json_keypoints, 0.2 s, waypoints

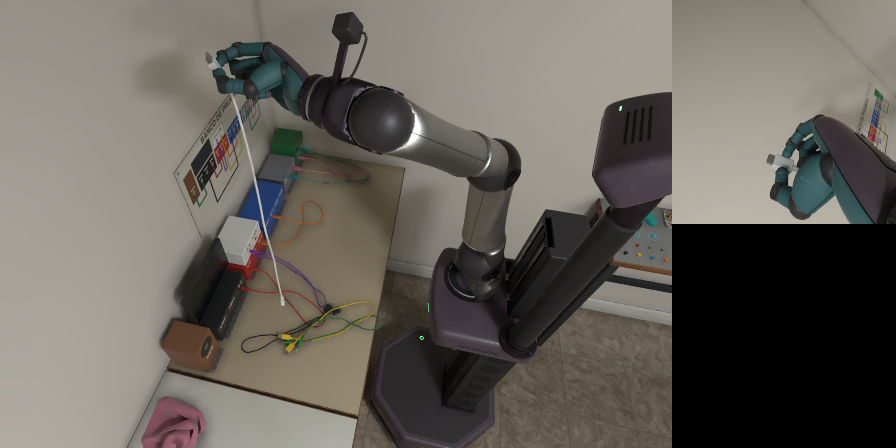R 556 208 933, 94 34 0, 34 -94 0, 5, tips 18 32 106, 18 60 108, 6 45 63, -10 43 56, -22 42 50. Base. Camera 281 649 1220, 15 -61 -78, -97 -23 0
{"arm": {"points": [443.5, 166.9, 933.3, 551.9, 219.9, 933.5, 560.5, 196.4, 933.5], "thumb": [17.7, 32.3, 106.5], "index": [18.5, 59.9, 108.3], "middle": [6.3, 44.6, 62.9], "ring": [-10.5, 43.0, 55.9], "little": [-22.0, 42.1, 50.4]}, "base": [0.0, 0.0, 0.000]}

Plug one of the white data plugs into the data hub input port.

{"arm": {"points": [443.3, 167.4, 906.6, 552.6, 218.0, 906.6, 559.4, 199.2, 906.5], "thumb": [18.5, 39.4, 103.5], "index": [19.7, 51.0, 103.6], "middle": [6.3, 44.7, 62.8], "ring": [-10.7, 43.3, 55.8], "little": [-21.5, 41.7, 51.2]}, "base": [0.0, 0.1, 0.000]}
